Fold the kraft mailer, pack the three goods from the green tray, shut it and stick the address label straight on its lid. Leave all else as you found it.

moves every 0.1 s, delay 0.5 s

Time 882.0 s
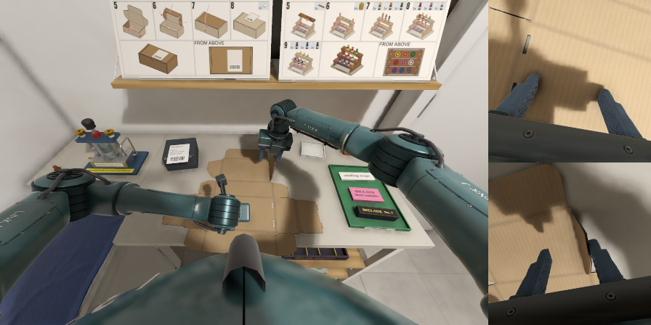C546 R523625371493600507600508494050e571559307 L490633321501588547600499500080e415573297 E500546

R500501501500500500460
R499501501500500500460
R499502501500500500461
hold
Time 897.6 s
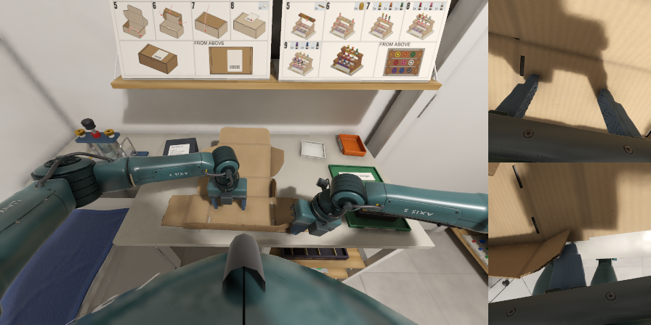C546 R535630306467594502594533496000e620561273 L488634328501600502600499496080e419568301 E500546

R480505485e490504507
R489502490
R498500499
R512497510501501498500
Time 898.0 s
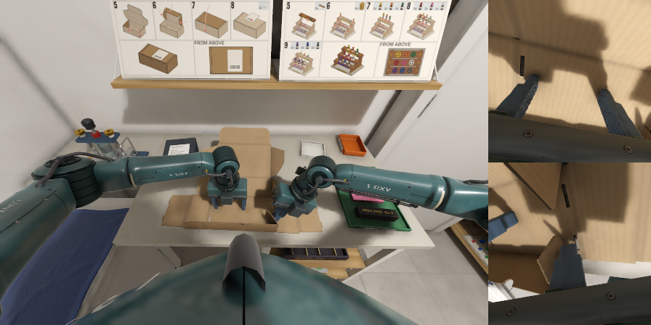C546 R521630313459591490591541497000e610565284 L488634327501600501600499496080e419568301 E500546

R522493520503502496500
R516488523505502495500
R504484521505503494500
R496477517504506494500
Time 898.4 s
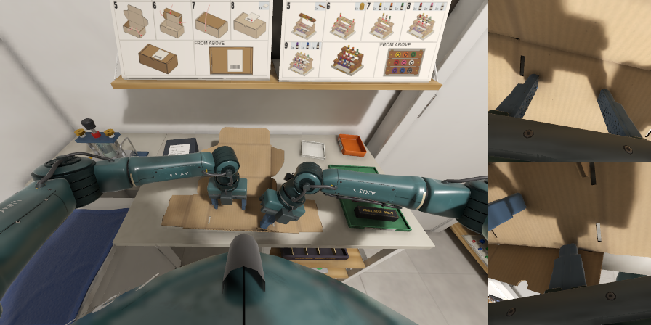C546 R514632308457590488590543497000e605567287 L488634327501600502600499496080e419568301 E500546

R495472512502509494500
R501469507500512493500
R505469505499512493500
R505481503498508496500
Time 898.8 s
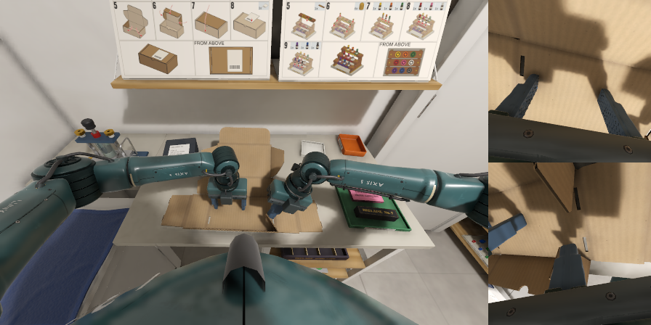C546 R520628316463593494593537496000e607564287 L488634328501600502600499496080e419568301 E500546

R502494502499503499500
hold
hold
R500501501499501500540
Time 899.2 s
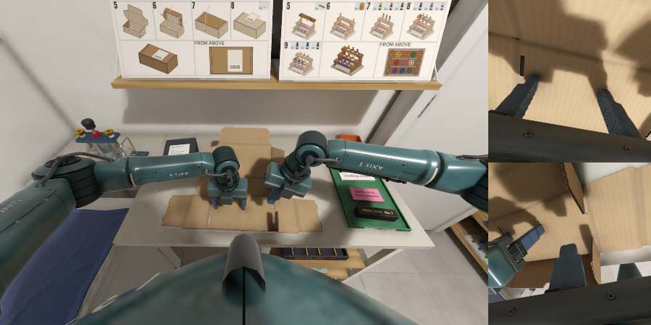C546 R520615321472596501595528483000e605558292 L488634327501600502600499496080e419568301 E500546

R501501501497511499540
R503501502495521498540
R504501503495524498540
R504501504494525498540
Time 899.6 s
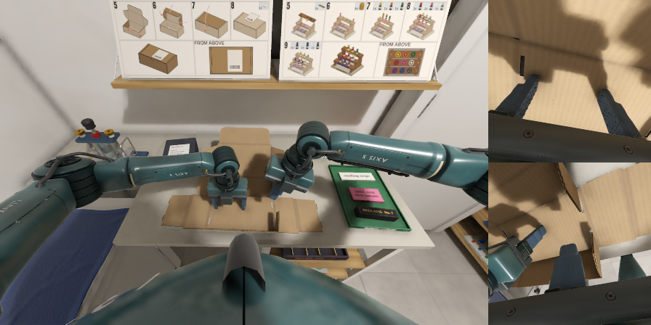C546 R520611321474597501594525479000e604555293 L488634327501600502600499496080e419568301 E500546

R503501504494525498540
R503501503494526498540
R503501503494526498540
R504501503495525498540 L499514495
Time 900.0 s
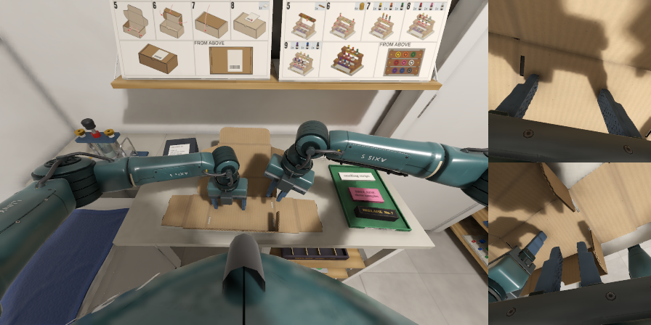C546 R521611321477597502588522458025e604556293 L488634327501600502600499496080e419568301 E500546

R504503504495525498540
R504505504496526499533
R504506504496526499500e500500500
R504506504497526499500
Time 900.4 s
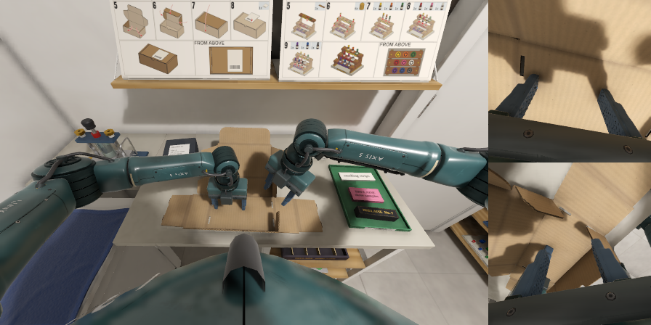C546 R523612323481598501562513423066e603556294 L488634327501600502600499496080e419568301 E500546

R503506505497526499500
R503505504497524499500
R502503503498515500500
hold
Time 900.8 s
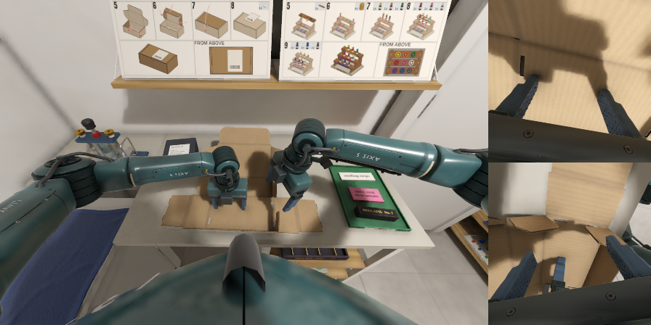C546 R524613324484599502533507406097e602557294 L488634327501600501600499496080e419568301 E500546

hold
hold
R501506501
R501511500
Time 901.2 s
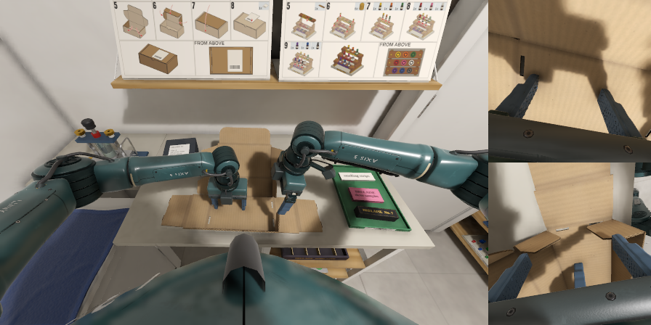C546 R526615325486599503497502400108e602558294 L488634327501600501600499496080e419568301 E500546

R501513500
R500512500
R500510500
hold
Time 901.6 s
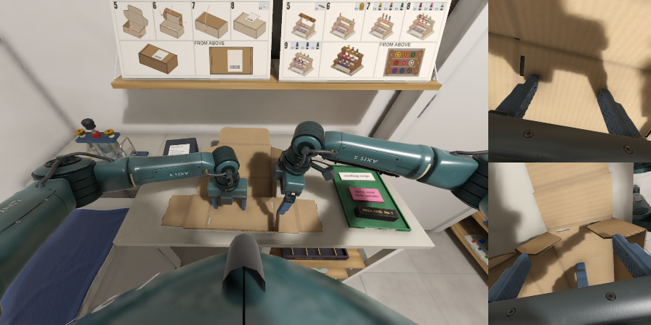C546 R526615325486599503496502400108e602558294 L488634328501600501600499496080e419568301 E500546

hold
hold
R498510495500500499460
R496511492500500499460
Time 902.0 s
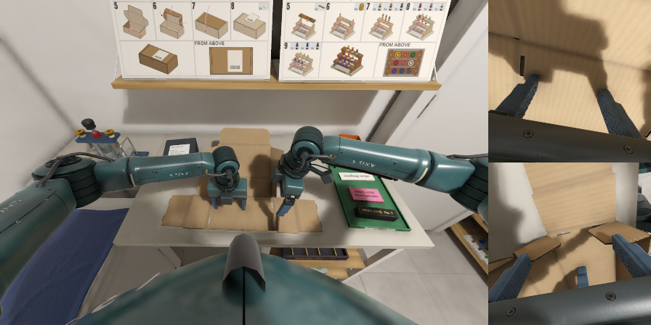C546 R526618326485599503496503400108e602560293 L488634328501600502600499496080e419568301 E500546

R496512492500500499460
R497514494500500499460
R498515495499500499460
R499516495497500499460
R500516495496500499460
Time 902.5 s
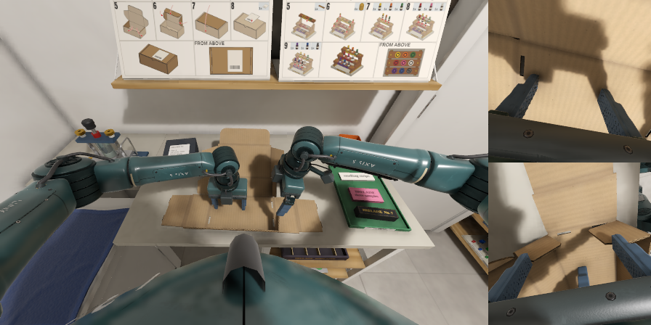C546 R526618325485599504495503400107e602560293 L488634328501600502600499496080e419568301 E500546

R500517496496500499460
R499517497494500499500
R499517497493500499500
R499514498493500499500
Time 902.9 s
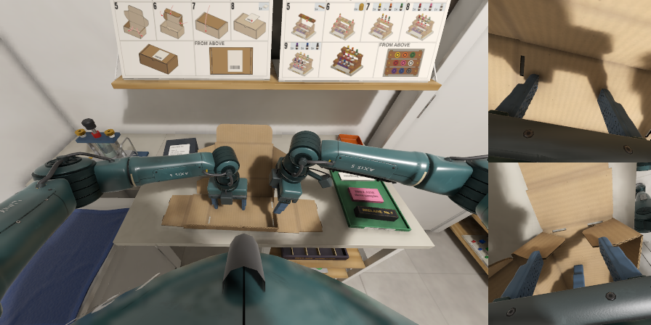C546 R524619324485599507496506400070e602561293 L488634328501600502600499496080e419568301 E500546

R500512499
R500512499496500499500
hold
hold
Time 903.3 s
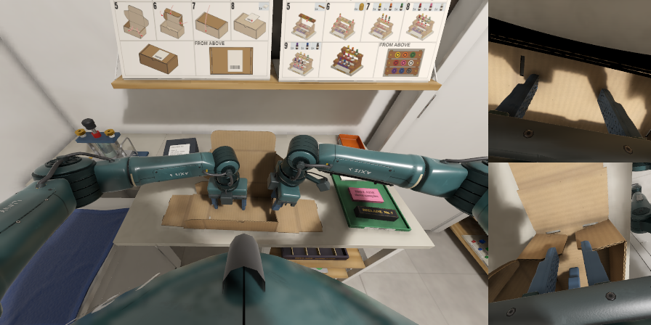C546 R523621322485599503496502400025e601562294 L488634328501600502600499496080e419568301 E500546

hold
R502512500501500499500 L495504497498500498460
R502512500503500499500 L490495499498500495460
R502512500 L481490501498500491460
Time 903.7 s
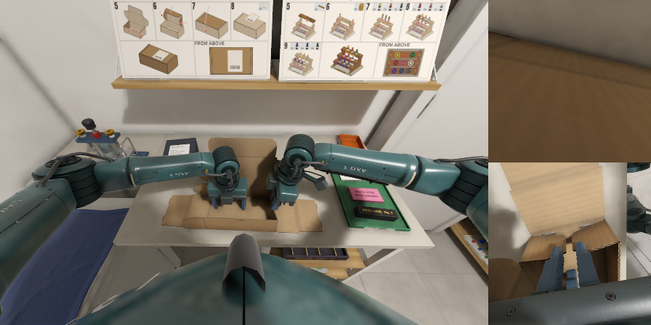C546 R522622321485599498496497400018e600563294 L488634328501600502600499496080e419568301 E500546

R502513500501500499500 L473489503499500487460
L466493503499499483460
L463496503498499482460
L461499505498500482462
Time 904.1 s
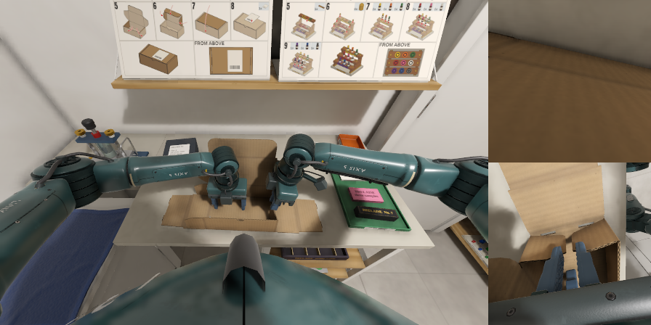C546 R522622321485599498496498400018e600563294 L487634327502600501600498496074e418567301 E500546

L461500508499500482500
L464501513500499482500
L468502519501499482500
L479503528503498483500
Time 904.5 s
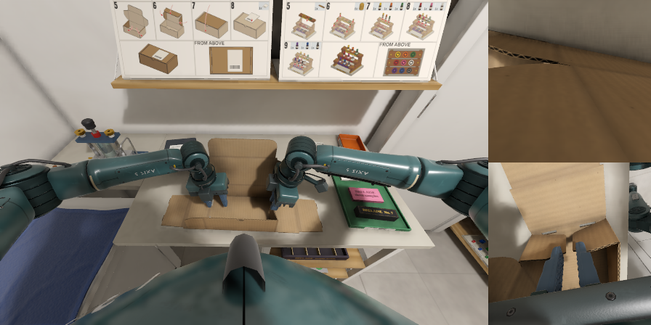C546 R522622321484599501496501400018e601563293 L476630328520598500598480496038e401566292 E500546

L491504534505496484500
L508504530504496487500
L520503521503497490500
L516505502502498494500
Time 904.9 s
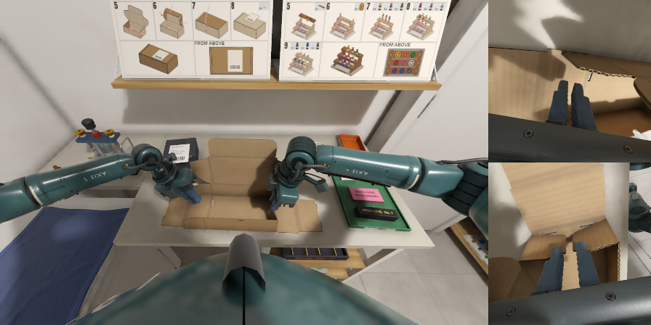C546 R522622321484599501496501400018e601563293 L457629332549587499587451497000e384565276 E500546

L507508484502498499500
L509507474505496504500
L518505471507494508500
L529504474506496510500
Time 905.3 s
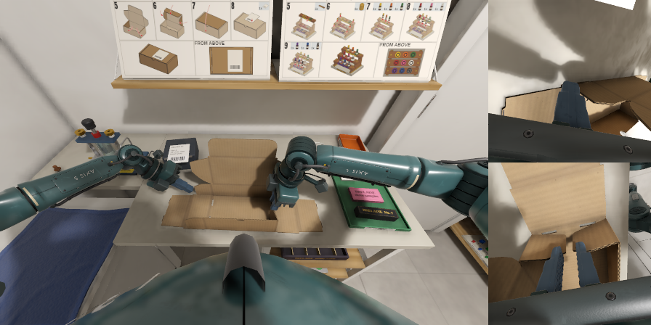C546 R522622321484599501496501400018e601563293 L455630343566575506576435497000e386570276 E500546

L535503482504498512500
L535504493502499512500
L533505502501499509500
L527504512501499505500
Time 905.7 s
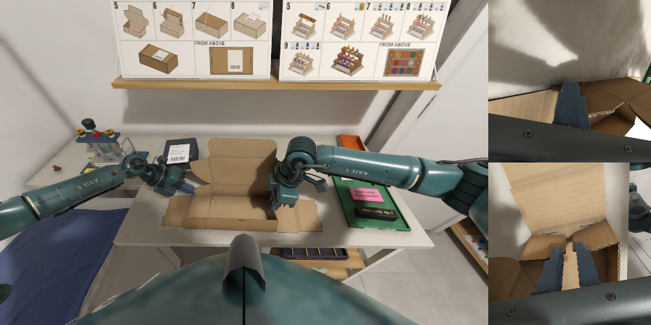C546 R522622321484599501496501400018e601563293 L460632339567573513574433497000e384571272 E500546

L522504517501499502500
L513504514
hold
L502504504
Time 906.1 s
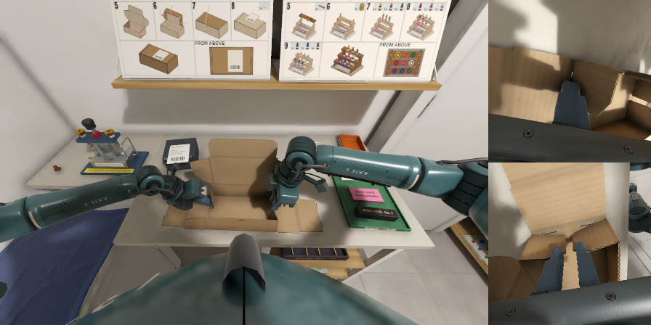C546 R522622321485599501496501400018e601563293 L473632331553582522584446496000e386570275 E500546

hold
hold
hold
R501513499499502499500 L493502493497503504500
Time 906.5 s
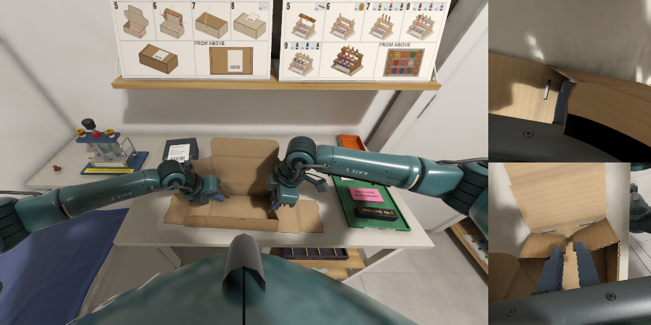C546 R523622321485599502496501400018e601563294 L481632335549584524587451496000e393573282 E500546

L486499482494505509500
R501513499499502499500 L484492474493505510500
L485486472494504508500
L476489479493503507500
L463496487492503507500
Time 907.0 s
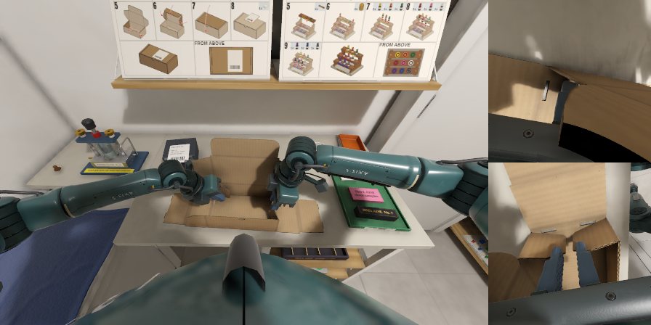C546 R523622321485599502496501400018e601563293 L481632335549584524587451496000e393572282 E500546

L455500489492503507500
L455502485491503507500
L467503475492503506500
L483503467494502505500
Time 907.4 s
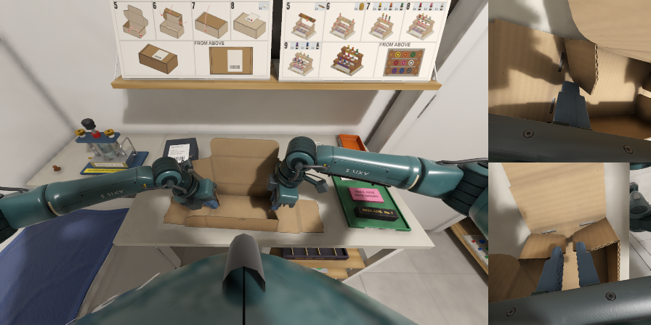C546 R523622321485599502494501400018e601563293 L475629324540591514592461494000e390568281 E500546

L508500473496501503500
L525499487
L520502504500500498500
L507506518502499495500e503501504
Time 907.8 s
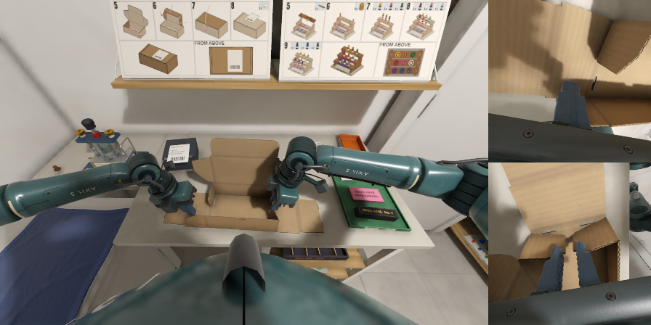C546 R523622321485599502494501400018e601563293 L458628317530595501595470494000e382562274 E500546

L507509526503498493500
L516510529503499493500
L526508526497501493500
L533506518491503494500
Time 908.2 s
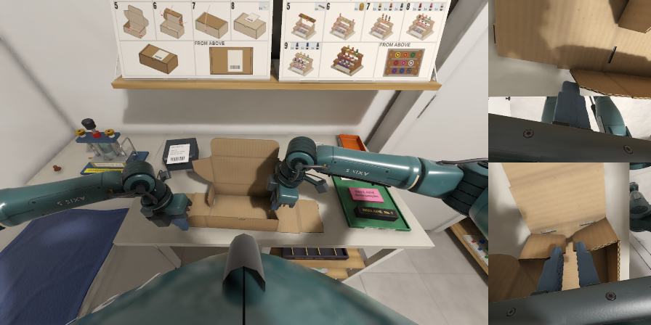C546 R523622321485599502494501400018e601563293 L459628307526597495596474494000e381563273 E500546

L534503507490504495500
L534502495491504496500
L529502484495503497500
L518501480
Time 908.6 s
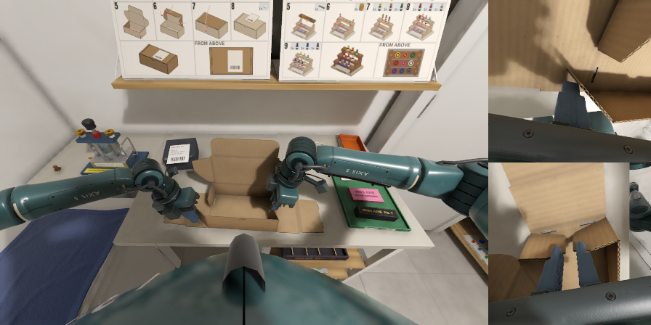C546 R523622321485599502494501400018e601563293 L464631316534594499594466494000e384565276 E500546

R501508498 L508500485
L500500497
L491501513501499502500
L485499526503498504500
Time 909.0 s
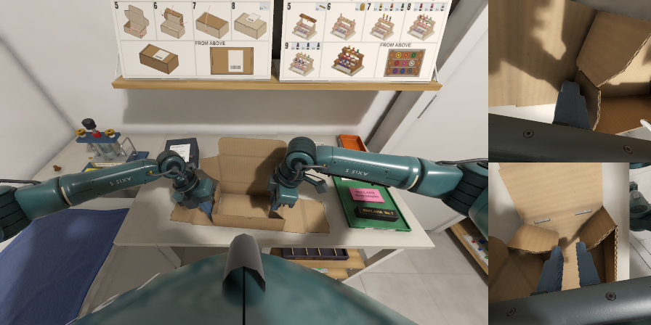C546 R523623321485599501494501400019e601563293 L476632319540591485591459495000e395570285 E500546

L493489526505498505500
L504478519507498505500
L504469513508498509500
L496466508507498513500
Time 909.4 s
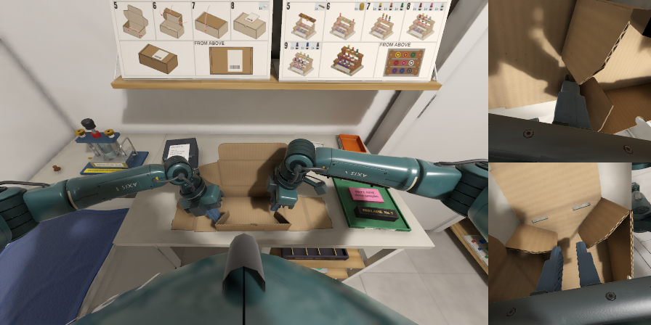C546 R523624321485599502494502400019e600563293 L481632314541590484591458494000e396571285 E500546

L481477505504499515500
L468492504502500516500
L461503504501500514500
L461509503500500510500
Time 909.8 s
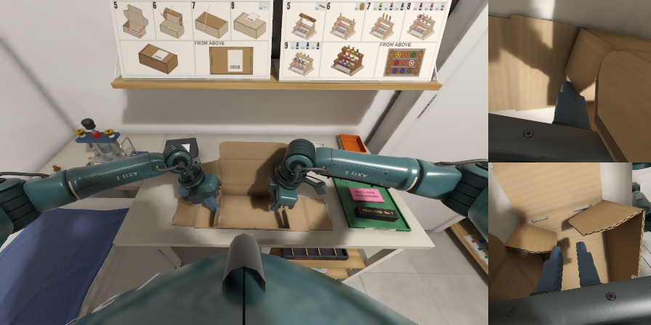C546 R523624321486599503494502400019e601563293 L478627323535593492593465494000e397567288 E500546

L460512502500500508500
L461512502500500507500
L464513503500500506500
L467513503500500505500
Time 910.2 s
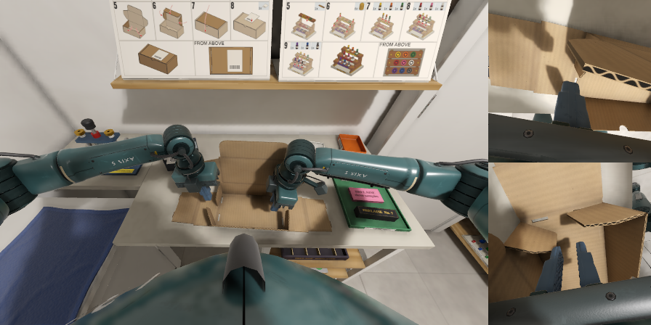C546 R523624321486599503494502400019e600563293 L470617326514599499599486494000e397559292 E500546

L469514503
L471515503500500502500
L473515502
L475514502
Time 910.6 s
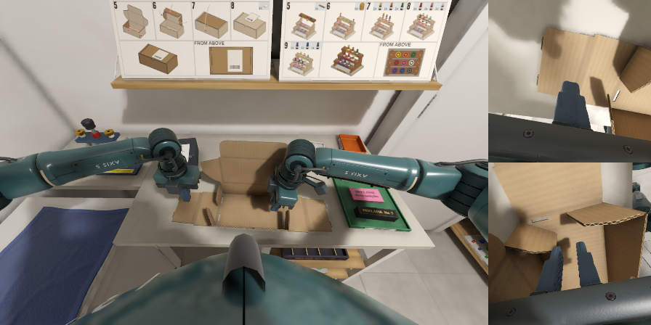C546 R523624321486599503494502400019e600563293 L453622327501600500600499494000e391558287 E500546

L484508501
hold
L500501501
hold
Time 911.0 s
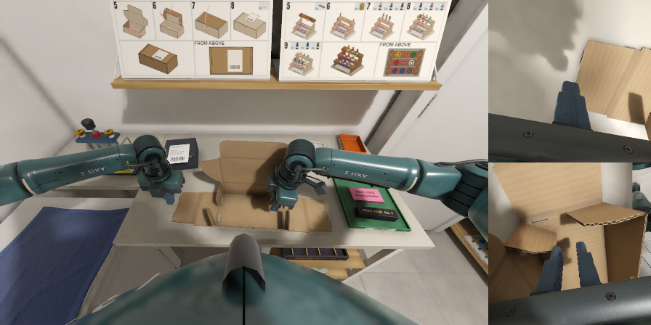C546 R523624321486599503494502400019e601563293 L439628328496600500600504494000e386557282 E500546

R500504498498500500540 L502500500
R499493498498500500540 L509495497500500498500
R497483499498500500540 L517490494500500494500
R494486503499500500540 L526490491501500490500
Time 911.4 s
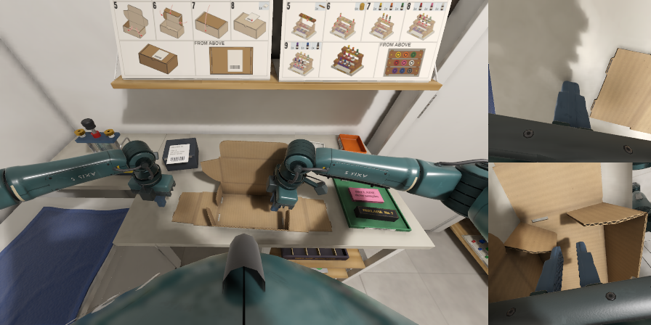C546 R523624321486599503494502400019e600563293 L432631328495600500600505494000e383558278 E500546

R492500504500500500533 L533493488501500487500e497499497
R495518504 L538495485501500486500
R497530502 L540496484500499486500
R499532501500499500500 L537498484500499487500
